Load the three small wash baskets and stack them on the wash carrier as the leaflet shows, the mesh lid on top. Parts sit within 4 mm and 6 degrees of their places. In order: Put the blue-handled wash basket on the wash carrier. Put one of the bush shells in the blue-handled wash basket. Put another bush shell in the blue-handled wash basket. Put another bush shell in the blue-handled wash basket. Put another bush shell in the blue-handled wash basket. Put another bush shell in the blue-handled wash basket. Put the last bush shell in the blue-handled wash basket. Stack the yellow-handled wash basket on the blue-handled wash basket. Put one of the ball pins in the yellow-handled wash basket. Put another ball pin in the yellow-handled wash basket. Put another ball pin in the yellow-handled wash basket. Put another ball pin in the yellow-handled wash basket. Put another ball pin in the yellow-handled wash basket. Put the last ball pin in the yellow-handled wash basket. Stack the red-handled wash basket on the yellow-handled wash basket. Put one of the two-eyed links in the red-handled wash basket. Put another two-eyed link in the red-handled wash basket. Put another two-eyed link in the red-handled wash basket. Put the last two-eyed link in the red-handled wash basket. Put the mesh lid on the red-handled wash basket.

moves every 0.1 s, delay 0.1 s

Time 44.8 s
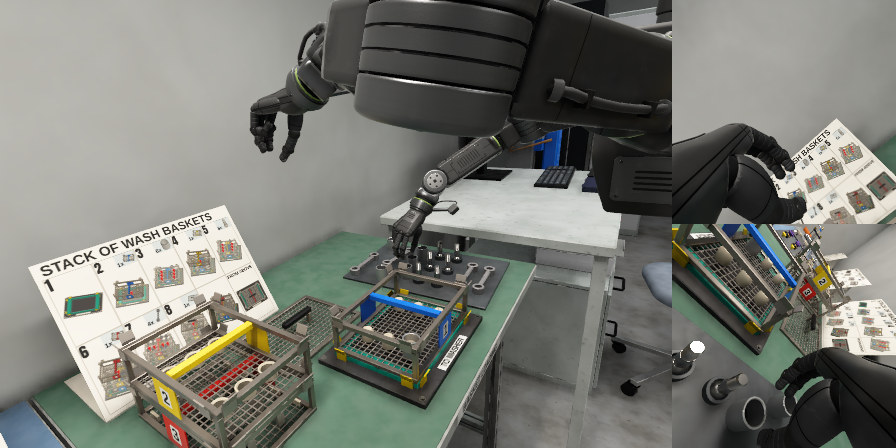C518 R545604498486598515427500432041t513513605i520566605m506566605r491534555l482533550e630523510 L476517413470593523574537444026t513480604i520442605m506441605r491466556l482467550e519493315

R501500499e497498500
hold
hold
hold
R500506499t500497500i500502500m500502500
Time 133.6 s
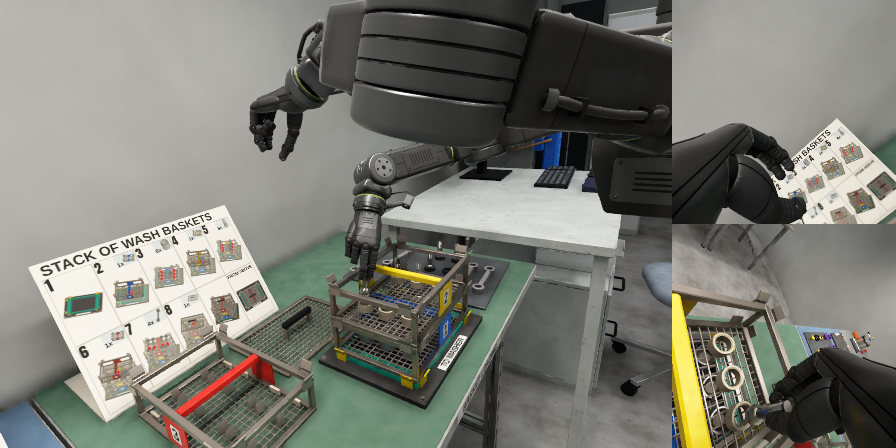C518 R511580422479598503487500401006t513529604i520547605m506548605r491535547l482534543e586529477 L476517413470593522574537444026t512480605i520441605m505442605r491466556l482467550e519494316

R502504500497500499500
R501509500496500498500
R501514500
R501516500498500499500
R501515500
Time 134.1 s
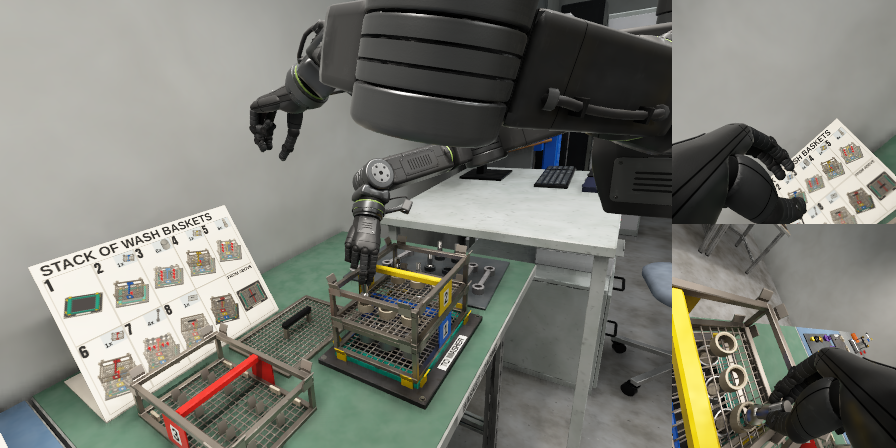C518 R511584422481598500488497401006t513529604i520547605m506548605r491535547l482534543e586531476 L476517413470593522574537444026t512480605i520441605m505442605r491466556l482467550e519494316

R502512500
R502507500t502511497r500501499l500501500
hold
hold
hold
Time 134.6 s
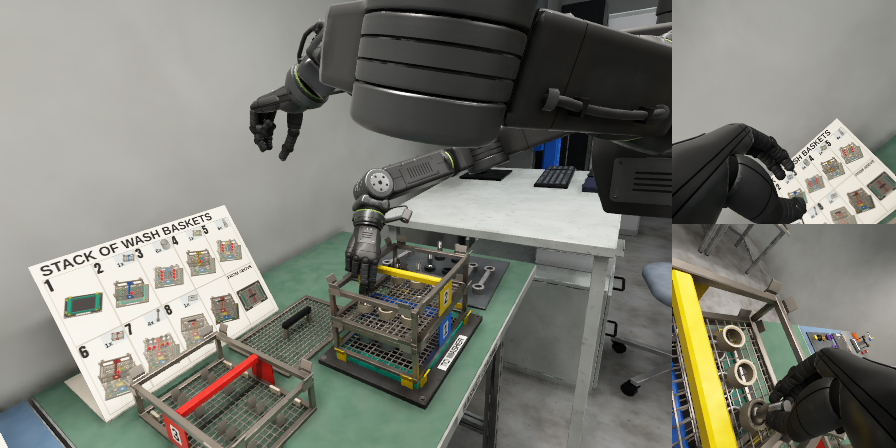C518 R511588422481598499487497401006t514530605i520548605m506548605r491536547l482535543e587534475 L476517413470593522574537444026t512480605i520441605m505442605r491466556l482467550e519494316

Rt501508498i499496499m499496499
Rt500503500i500499500m500499500
Rt500499500i500501500m500501500
Rt500498500
Rt500498499i500502499m500502499
Rt500498500i500503500m500502500
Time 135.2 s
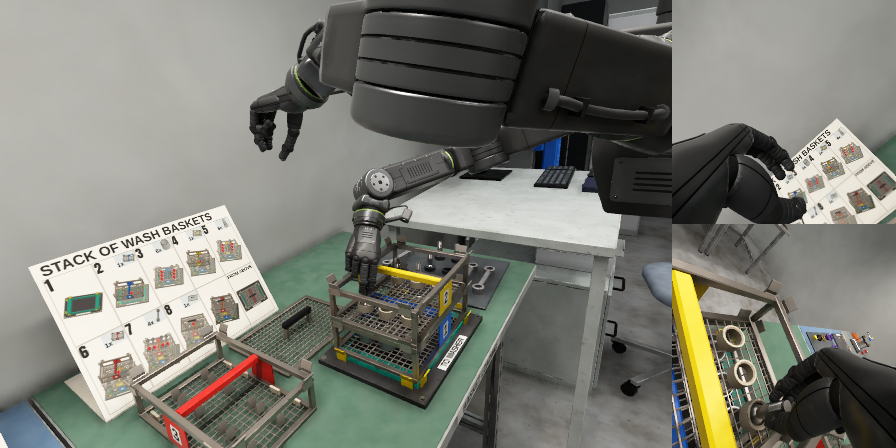C518 R511588422481598499488497401009t513528605i520549606m506549606r491536547l482535543e587534475 L476517413470593522574537444026t512480605i520441605m505442605r491466556l482467550e519494316

Rt500495500i500506500m500507500r500499501l500500501
Ri500506500l500500503
Rr500498505l500499503
Rt499498500r500499504l501498505
R502497500l501499503e498496500
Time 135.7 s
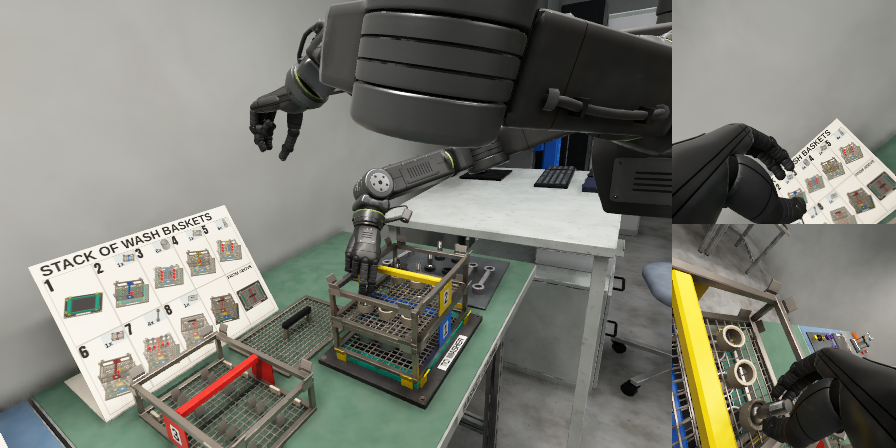C518 R511588422481598499488497401021t513523605i520556605m506556606r491534550l481534546e587534475 L476517413470593522574537444026t512480605i520441605m505442605r491466556l482467550e519494316

R502487500r500500502e498491503
R502475501r500500502l500500501e498485507
R503461502500500501500l500500501
R505454504r500500502l500500501
R510454509501500501500
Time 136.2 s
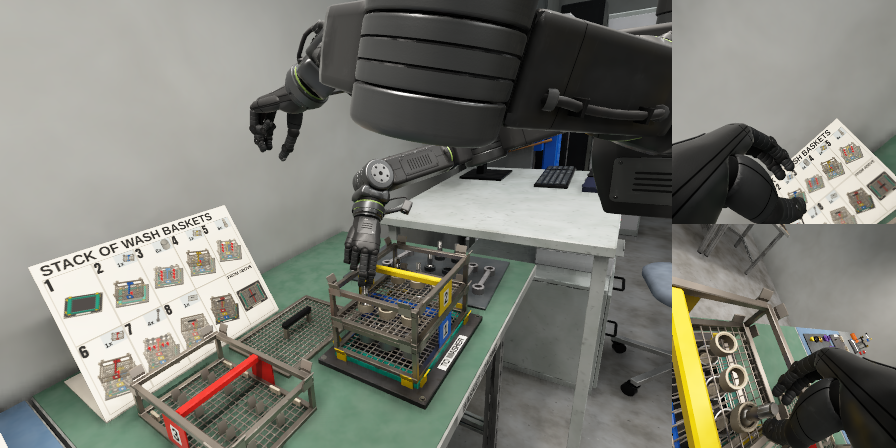C518 R511579422481598499487497401022t512522605i520556605m506557606r491534553l482533549e587528479 L476517413470593522574537444026t512480605i520441605m505442605r491466556l482467550e519494316

R516461517501500501500r500500502l500500501
R525470528502500502500
R533479538502500502500e531488538
R541489546502500502500l501499500e541492542
R546498551502500502500e547496541
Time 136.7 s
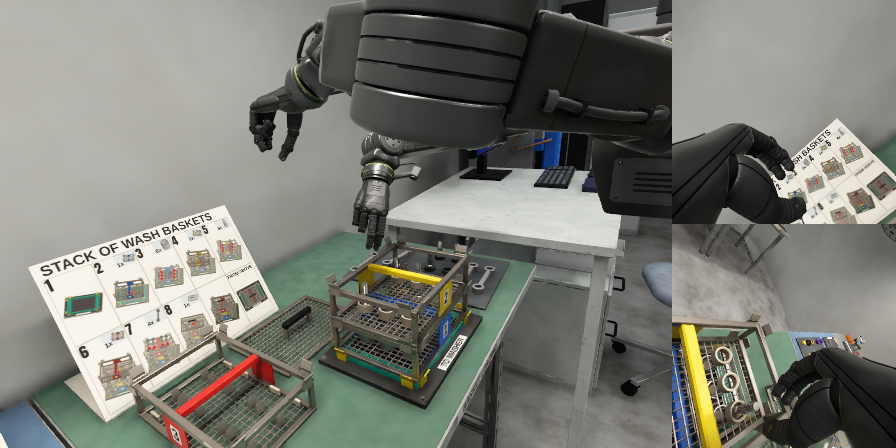C518 R519565432478597502487499401022t512522605i520556605m506557606r491534555l482533550e596521492 L476517413470593522574537444026t512480605i520441605m505442605r491466556l482467550e519494316

R548506553502499502500
R548511554502499502500
R547515554502500502500
R547518554502500501500
R546520553502500501500e555503519
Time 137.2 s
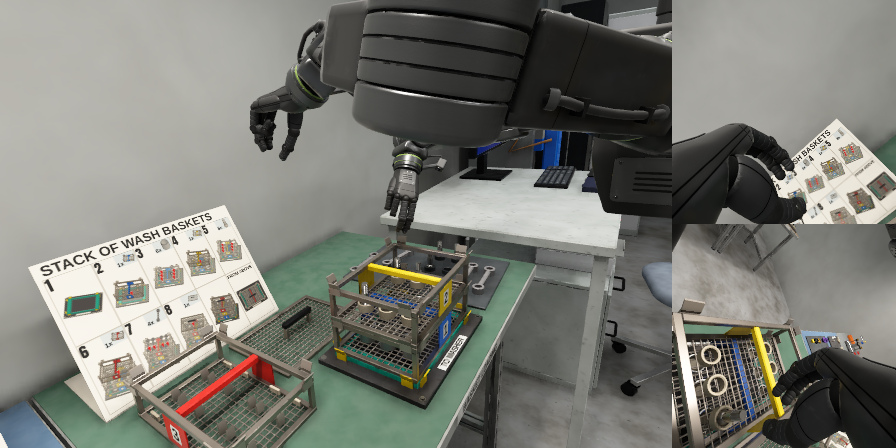C518 R535567452474596504488501401022t512522605i520556605m506557606r492534555l482533550e614522505 L476517413470593522574537444026t512480605i520441605m505442605r491466556l482467550e519494315

R546522553
R545523553
R545523553
R544523554500500498500
R543523554
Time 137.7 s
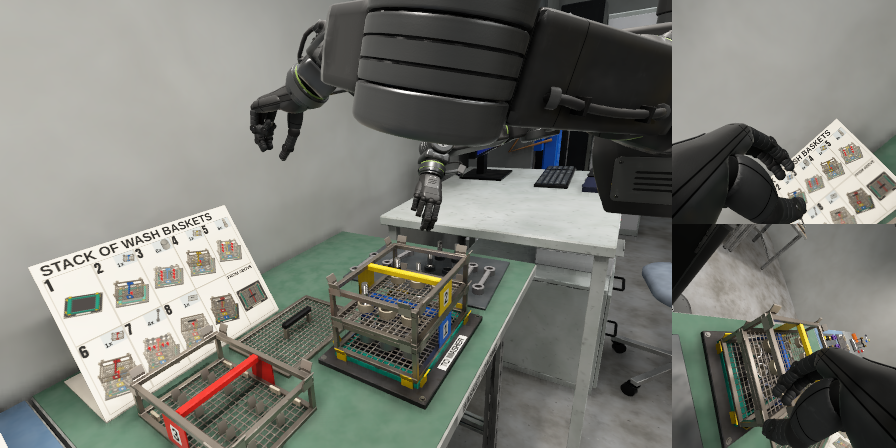C518 R555577477473596505488502401022t512522605i520556605m506557606r492534555l482533550e641524512 L476517413470593522574537444026t512480605i520441605m505442605r491466556l482467550e519494315

R543523553499500497500e534498501
R543523553499500497500
R543522553499500497500
R542522553499500497500
R541522550499500497500
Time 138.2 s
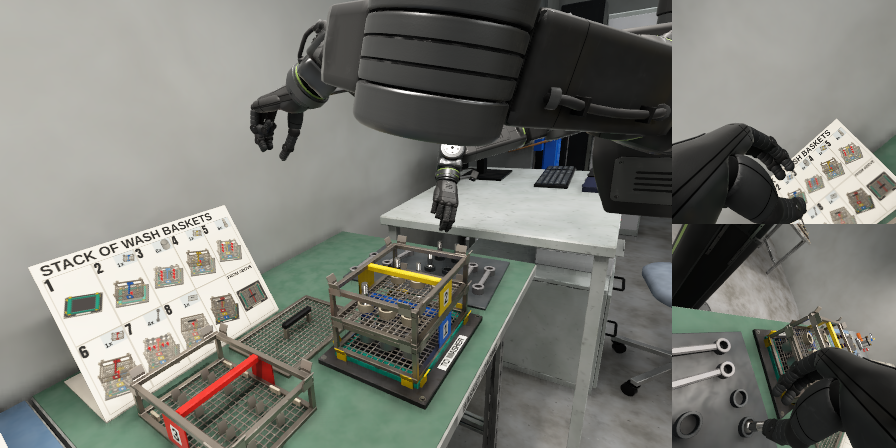C518 R571586498475597504488501401022t512522605i520556605m506557606r492534555l482533550e653524512 L477517413470593522574537444026t512480605i520441605m505442605r491466556l482467550e519494315

R538521547499500497500
R531518537
R523516528
R514517516
R507519507e493505500
